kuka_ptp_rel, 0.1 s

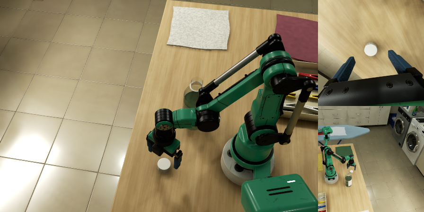R joints -13 2 141 0 90 -51, 229 51 889, 1 0 -100, -89 45 -1, 76. Camera 142 503 1756, 12 -57 -81, -98 -18 -2

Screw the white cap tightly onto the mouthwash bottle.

PTP_REL {A1 0.15, A2 0.57, A3 0.60, A4 0.00, A5 0.00, A6 -0.15}
